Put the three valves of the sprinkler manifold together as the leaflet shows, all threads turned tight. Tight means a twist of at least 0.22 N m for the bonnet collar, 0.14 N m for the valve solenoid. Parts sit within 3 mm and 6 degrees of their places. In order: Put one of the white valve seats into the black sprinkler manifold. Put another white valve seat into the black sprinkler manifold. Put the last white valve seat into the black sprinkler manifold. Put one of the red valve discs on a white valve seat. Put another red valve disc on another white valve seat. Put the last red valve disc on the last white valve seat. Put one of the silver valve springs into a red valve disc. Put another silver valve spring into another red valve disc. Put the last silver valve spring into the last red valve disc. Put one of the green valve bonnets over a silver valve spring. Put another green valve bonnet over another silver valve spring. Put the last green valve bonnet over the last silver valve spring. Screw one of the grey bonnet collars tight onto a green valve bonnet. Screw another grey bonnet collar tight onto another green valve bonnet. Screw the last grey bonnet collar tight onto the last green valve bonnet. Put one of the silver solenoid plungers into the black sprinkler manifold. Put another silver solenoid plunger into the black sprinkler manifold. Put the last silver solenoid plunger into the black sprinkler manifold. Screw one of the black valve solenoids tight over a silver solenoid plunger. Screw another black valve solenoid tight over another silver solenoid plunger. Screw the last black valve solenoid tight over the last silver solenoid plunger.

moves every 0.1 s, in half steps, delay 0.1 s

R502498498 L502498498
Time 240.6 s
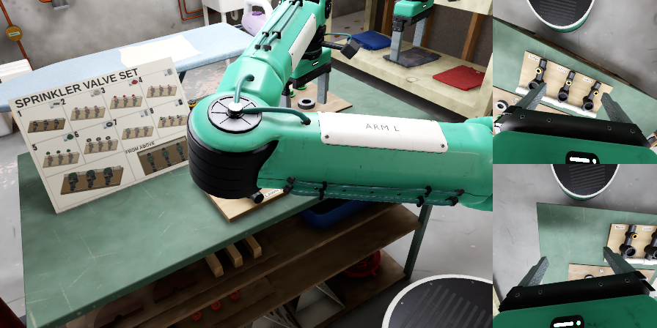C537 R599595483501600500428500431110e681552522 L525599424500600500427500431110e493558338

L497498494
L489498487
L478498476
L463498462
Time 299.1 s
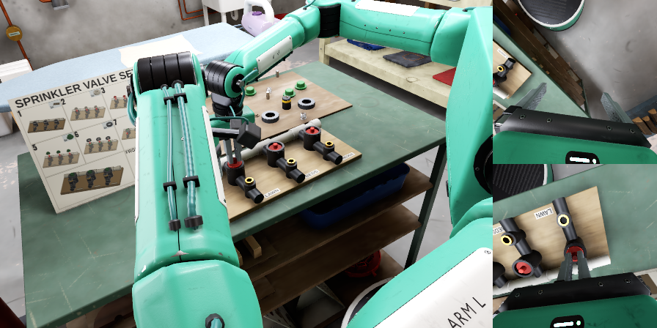C537 R483637435500600500408500461011e549571500 L475599351500600500462500408110e497562263

R502508502
R502506500500500500510
hold
hold
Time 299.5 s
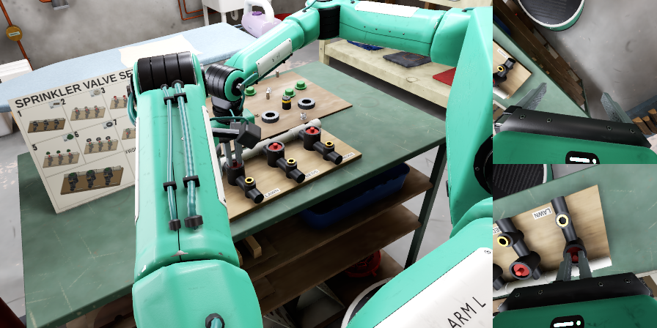C537 R483639435500600500408500461021e549572500 L475599351500600500462500408110e497562263

hold
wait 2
R504488504
R509476509
R520466524
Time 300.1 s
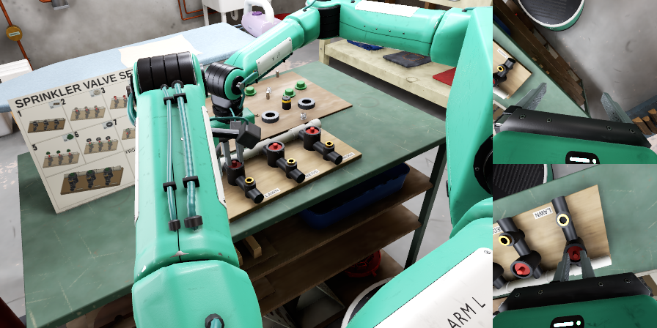C537 R483637435500600500408500461021e549571500 L475599351500600500462500408110e497562263

R530464543
R544472564
R557484580500500500505
R564494588
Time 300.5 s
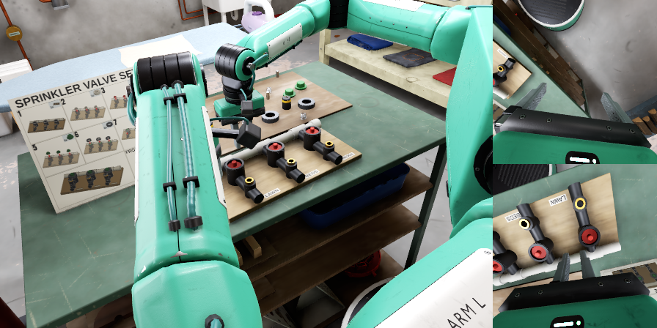C537 R491631446500600500408500461021e557568508 L475599351500600500462500408110e497562263

R566500593500500500504e584496562
R566502593
R566504593500500498503
R567508593
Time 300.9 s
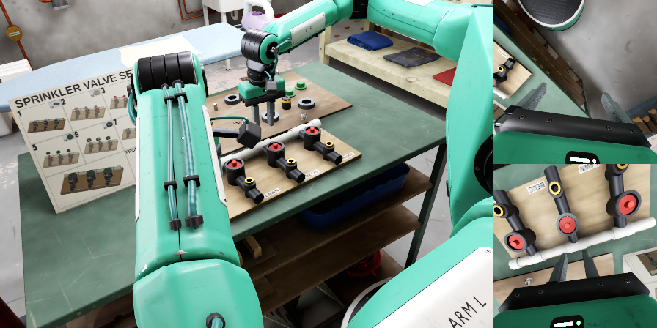C537 R505631466499600500408499461033e576567522 L475599352500600500462500408110e497562263

R566512593500500500504
R566518593
R564522590e592508527
R564524590
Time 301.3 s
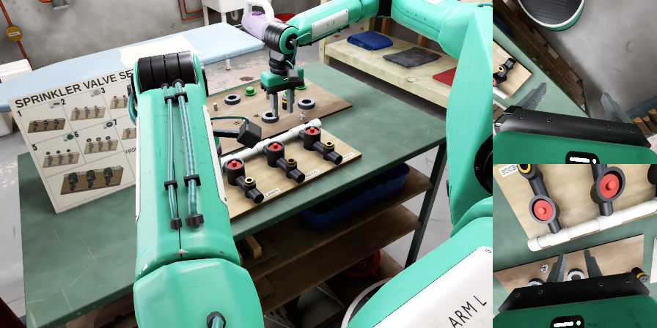C537 R520635486500600499408499461037e598571532 L475599352500600500462500408110e497562263

R562522588
R557522578
R548520567
R536514548
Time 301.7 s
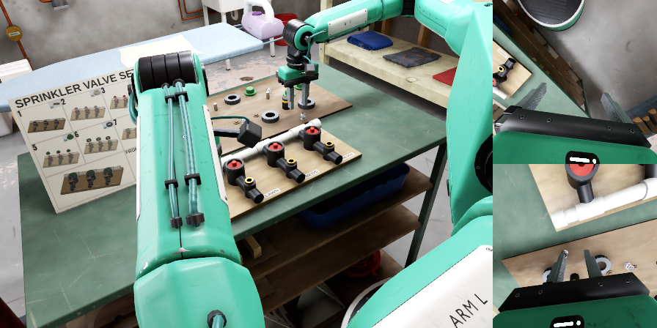C537 R532640505500600499408499461037e618573535 L475599352500600500462500408110e497562263

R521506528
R511502513
hold
hold
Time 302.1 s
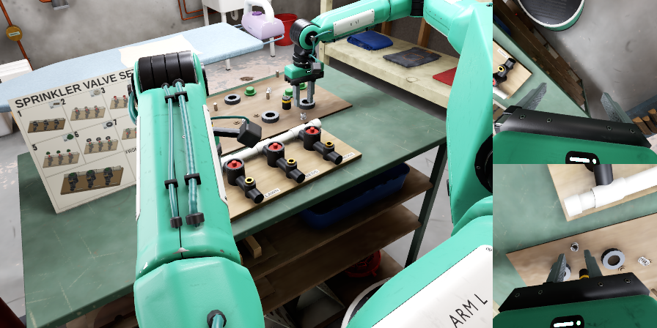C537 R536642510500600499408500461037e625574535 L475599352500600500462500408110e497562263

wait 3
R500496496
hold
R500498496
hold
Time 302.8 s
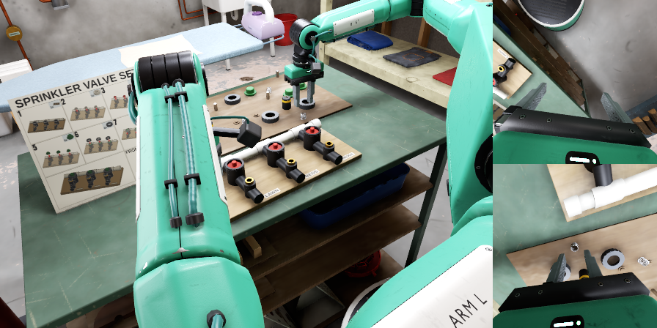C537 R536642510500600500408500461037e625574535 L475599352500600500462500408110e497562263

hold
R502504500
R502512500
R502522498
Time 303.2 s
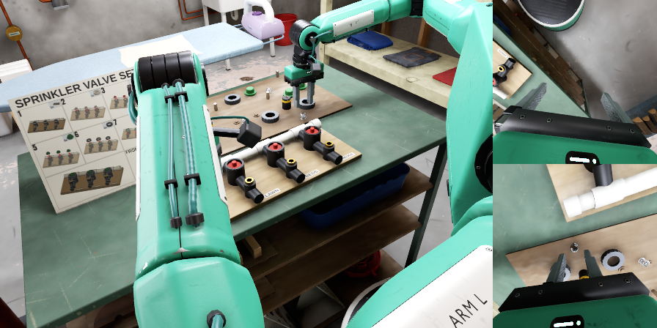C537 R536643510500600500408500461037e625574535 L475599352500600500462500408110e497562263

R502532498
R500536498
R500534498
R502526498
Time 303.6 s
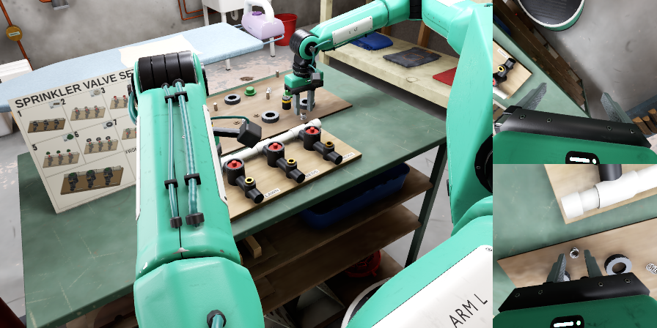C537 R536651510500600500408500461037e624577535 L475599352500600500462500408110e497562263

R502514498e492496501
R502506498e492494499
R500498500
hold
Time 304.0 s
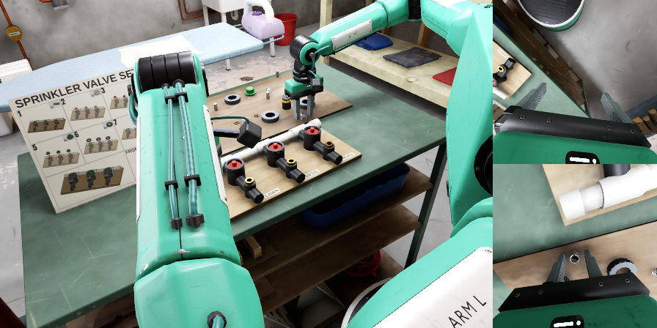C537 R536653510500600500408500461037e623576535 L475599352500600500462500408110e497562263

hold
R502498498502500500473
hold
R500498498500500500500
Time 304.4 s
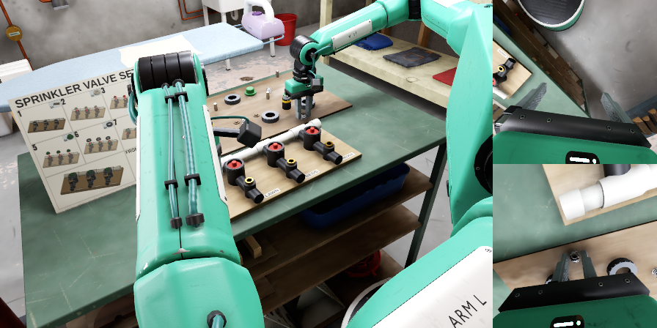C537 R536653510500600500408500461018e623576535 L475599352500600500462500408110e497562263

hold
hold
R502498500
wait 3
R502486498
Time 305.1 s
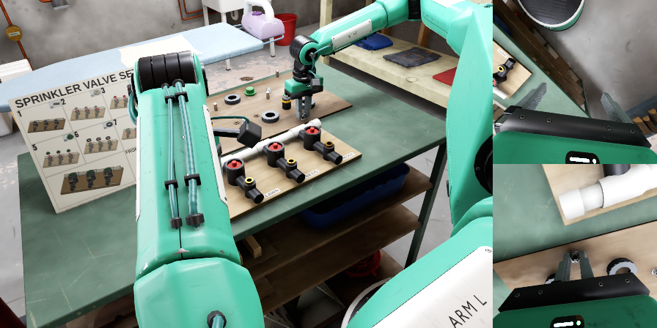C537 R536653510500600500408500461018e623576535 L475599352500600500462500408110e497562263

R502470498
R503448494
R502430484
R501424464
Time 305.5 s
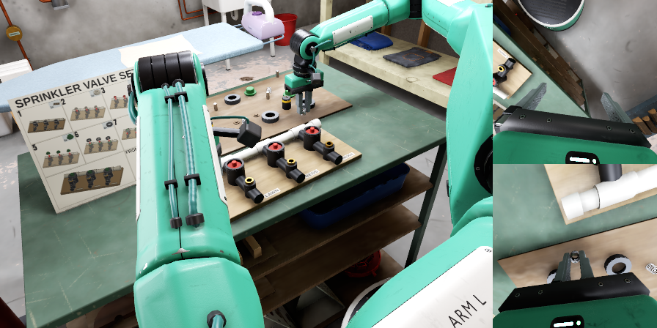C537 R536645509500600500408500461018e625574535 L475599352500600500462500408110e497562263

R501428444
R504444418
R504464400
R504478392e442482494
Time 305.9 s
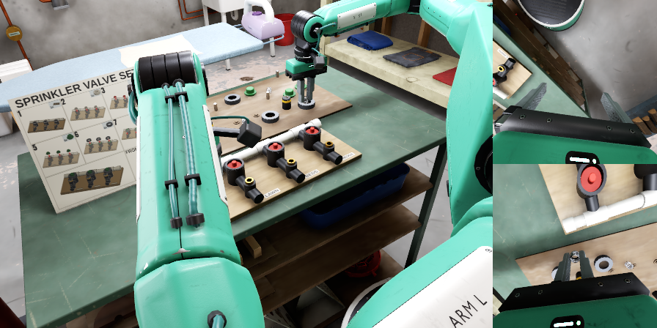C537 R537632498500600500408500461018e621571535 L475599352500600500462500408110e497562263

R502488392
R503500402
R504508420498500500500
R503510446
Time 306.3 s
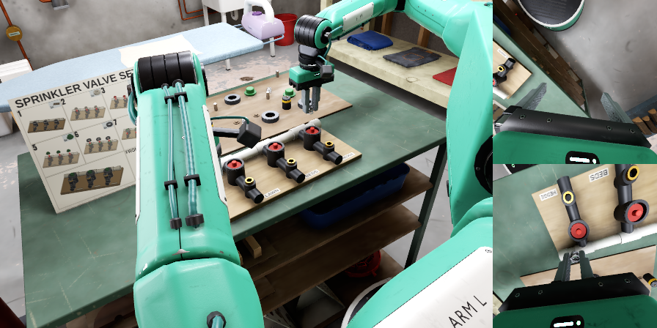C537 R537630475500600501408500461018e608569534 L475599352500600500462500408110e497562263

R503510470
R503506486
hold
hold
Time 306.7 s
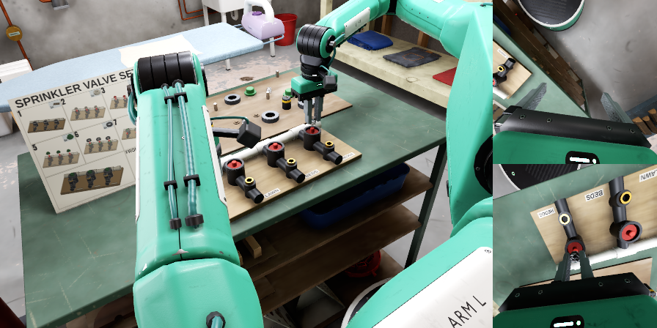C537 R537632467500600500408500461018e602569533 L475599352500600500462500408110e497562263

hold
hold
hold
R502500502
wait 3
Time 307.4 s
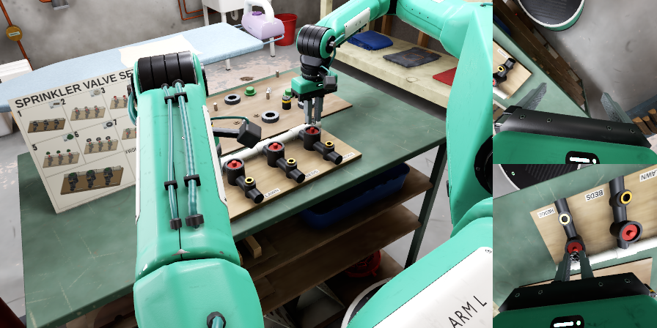C537 R537632467500600500408500461018e602570533 L475599352500600500462500408110e497562263

R500500498
R500504498
R502508498
R502508500
R502508500
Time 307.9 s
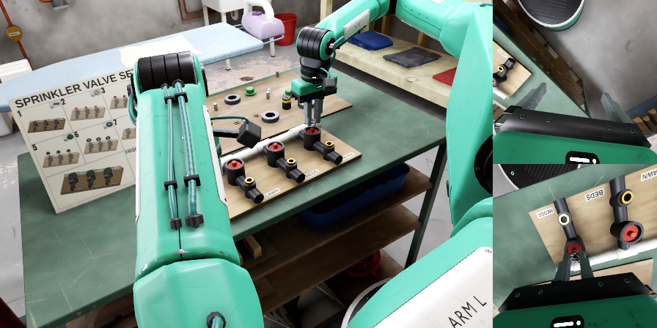C537 R537633467500600500408500461018e602570533 L475599352500600500462500408110e497562263

R502508500
R502508498
R502508498
R502508500
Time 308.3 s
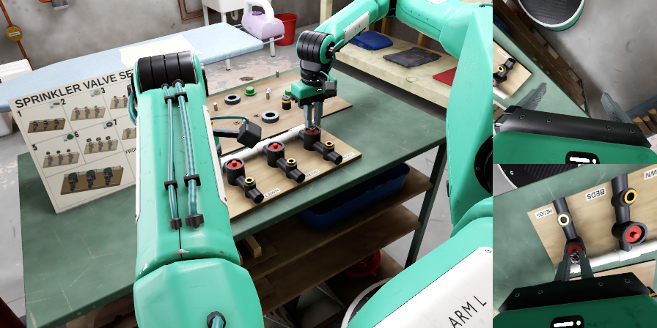C537 R537636467500600500408500461018e602571533 L475599352500600500462500408110e497562263

R502508500
R502508500
R502508500
R500506500500500500510
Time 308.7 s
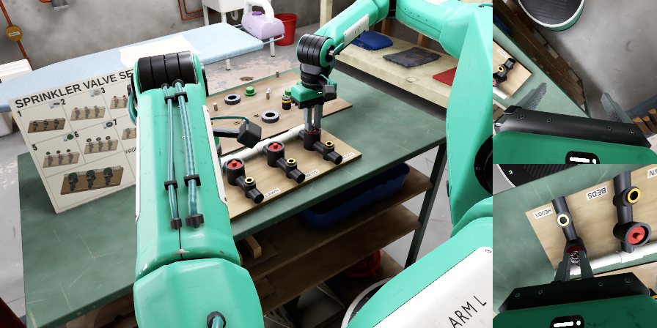C537 R537638467500600500408500461018e602572533 L475599352500600500462500408110e497562263

hold
R502498498
hold
hold
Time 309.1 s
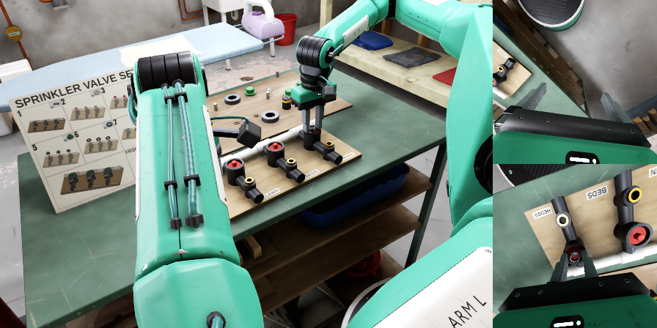C537 R537638467500600500408500461028e602572533 L475599352500600500462500408110e497562263

hold
R500488502500496500500
R495476506500492500500e500484500
R482468516500484500500
R467466531500478500503
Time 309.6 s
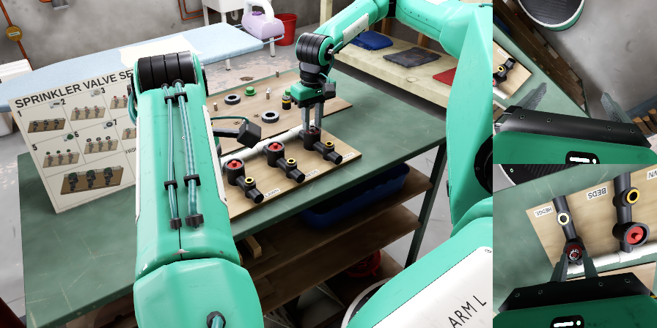C537 R536635468500600500410500457028e602570533 L475599352500600500462500408110e497562263

R447474547500472500500
R432486560500468500503
R425500569502466500500
R423510571502466502500e469504491
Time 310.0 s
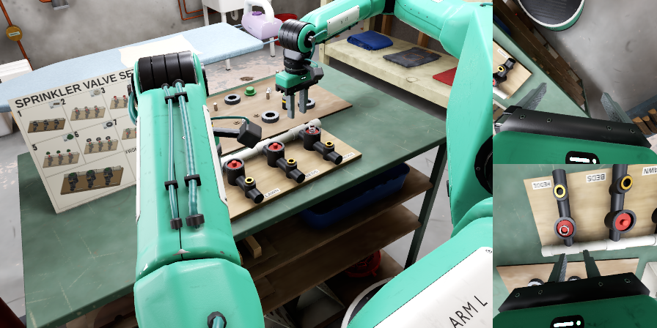C537 R525631477501600499420500440033e600569532 L475599352500600500462500408110e497562263

R423518571502466502500e463500488
R425524571502466500504
R423526569502466500500
R425528569502466502500
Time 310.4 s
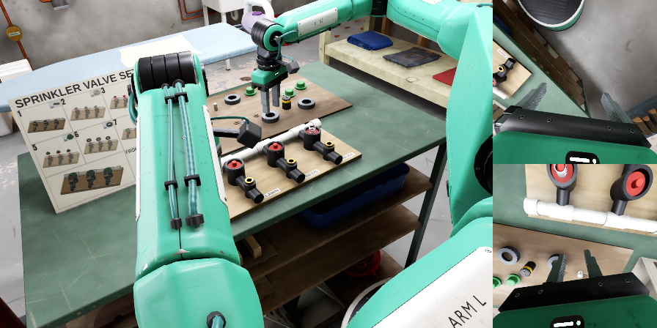C537 R508635493501600500438500422037e593570530 L475599352500600500462500408110e497562263

R432526562502470502500
R443522553500474502500
R458514536500482502500
R476510522502490502500
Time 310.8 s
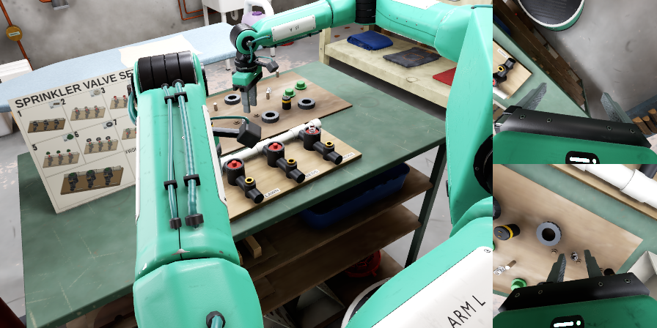C537 R493641507501600499458500409037e583573526 L475599352500600500462500408110e497562263

R491504511
R498500504502498500500
hold
R502498498
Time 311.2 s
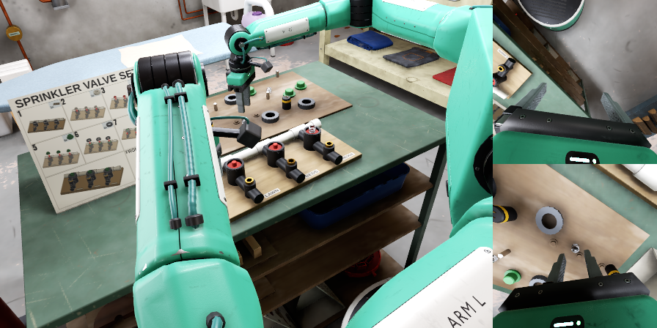C537 R489642510500600500463500407037e580574525 L475599352500600500462500408110e497562263

hold
R502504500
R500510500
R498522500
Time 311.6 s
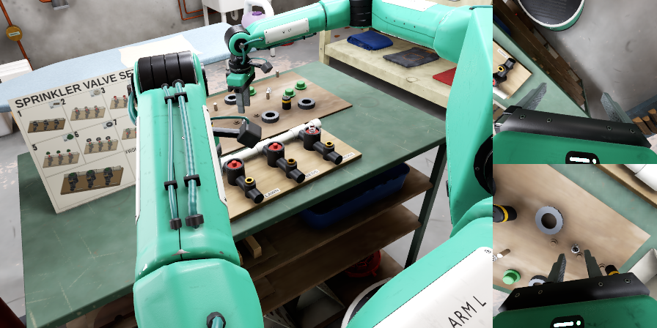C537 R489643510500600500463500407037e581575525 L475599352500600500462500408110e497562263

R498532500
R500538502
R500534502
R500524500
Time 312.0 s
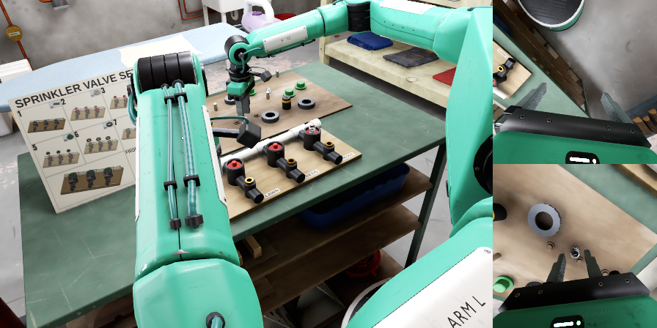C537 R489651511500600500463500407037e579578524 L475599352500600500462500408110e497562263

R500514498
R502506498
hold
R502498500
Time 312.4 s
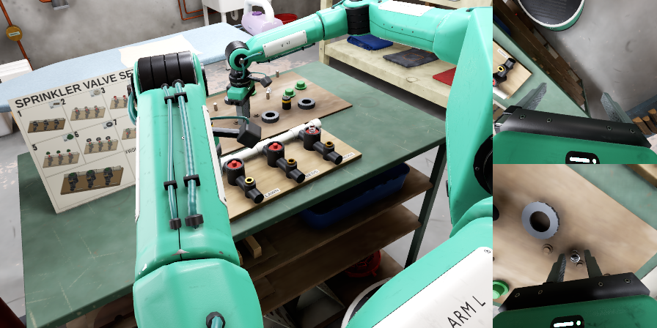C537 R489653510500600500463500407037e579580524 L475599352500600500462500408110e497562263

R502498500500500500473
hold
hold
hold
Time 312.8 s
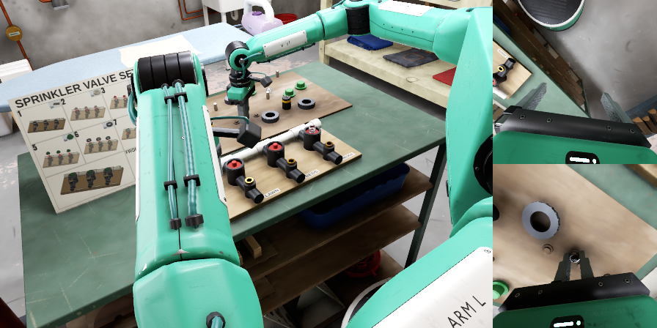C537 R489654511500600500463500407018e579580524 L475599352500600500462500408110e497562263

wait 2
R502484500
R502466498
R505442490e502470502
R508426479
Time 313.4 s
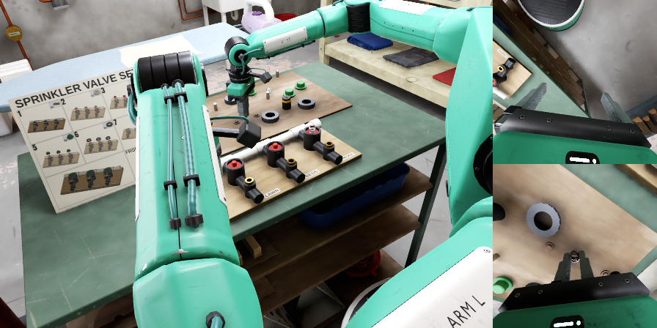C537 R489649510500600500463500407018e579578524 L475599352500600500462500408110e497562263

R518424458
R526434434
R535452411
R540470393
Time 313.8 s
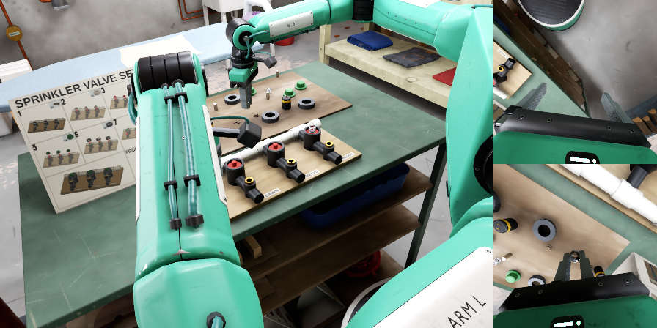C537 R494633496500600501463501407018e582570526 L475599352500600500462500408110e497562263

R543480386
R543484382498500500500
R545490382e477488488
R545496384
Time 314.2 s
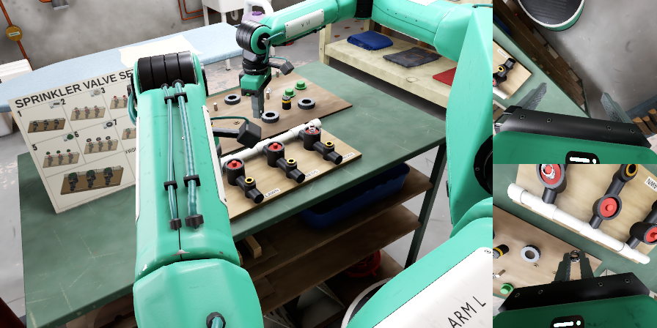C537 R502630474500600501462500407018e580568525 L475599352500600500462500408110e497562263

R538504397
R530512416
R521514444
R515512467
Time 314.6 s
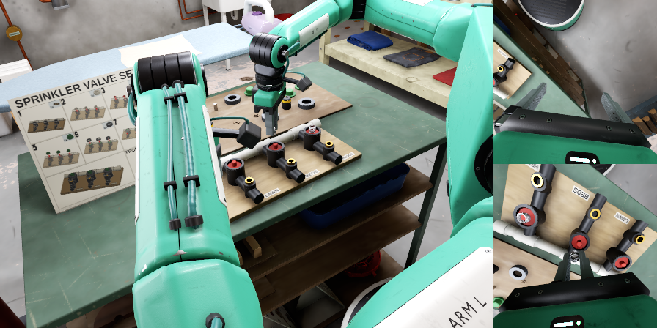C537 R509631454500600501463500407018e574567521 L475599352500600500462500408110e497562263

R509506485
hold
hold
hold
R500502502
